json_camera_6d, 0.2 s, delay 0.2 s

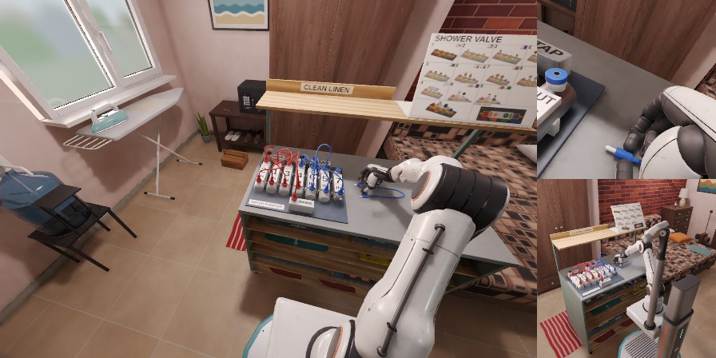R 486 41 949, -24 65 72, 22 -69 69, 3, tips 24 48 155, 26 83 157, 9 62 105, -14 57 93, -30 55 84. Base. Head 14 43. Camera 1541, 0 -73 -69
{"arm": {"position": [0.486, 0.041, 0.949], "rotation": [-0.946, -0.324, -0.018, 0.223, -0.689, 0.690], "gripper": 0.003, "thumb": [0.024, 0.048, 0.155], "index": [0.026, 0.083, 0.157], "middle": [0.009, 0.062, 0.105], "ring": [-0.014, 0.057, 0.093], "little": [-0.030, 0.055, 0.084]}, "base": [0.000, 0.000, 0.000], "head": [0.236, 0.757]}

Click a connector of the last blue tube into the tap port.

{"arm": {"position": [0.485, 0.042, 0.951], "rotation": [-0.946, -0.324, -0.018, 0.222, -0.689, 0.690], "gripper": 0.000, "thumb": [0.025, 0.052, 0.153], "index": [0.027, 0.077, 0.154], "middle": [0.009, 0.062, 0.104], "ring": [-0.014, 0.057, 0.092], "little": [-0.030, 0.055, 0.083]}, "base": [0.000, 0.000, 0.000], "head": [0.236, 0.757]}
